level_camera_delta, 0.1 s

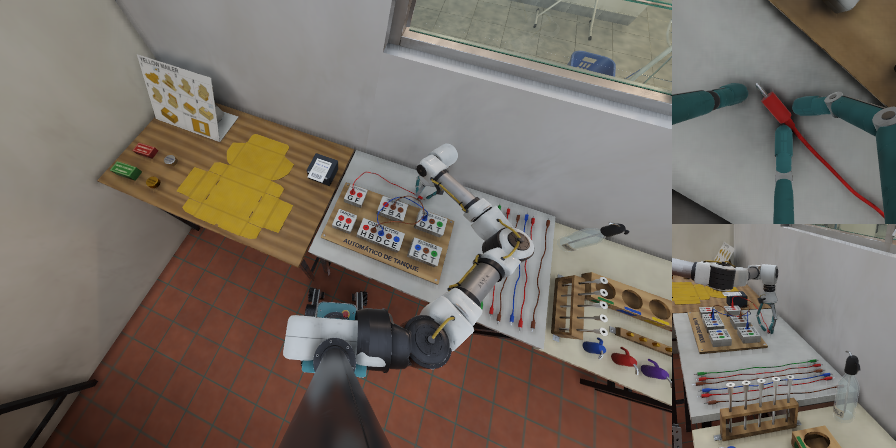R 393 989 525, 3 100 -1, -97 3 23, 34, tips 0 -40 199, 13 7 200, -13 7 199. Base. Camera 1006, 0 93 36, 100 1 0

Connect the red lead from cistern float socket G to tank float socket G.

R500497500500500500501t500500500i500500500m500500501
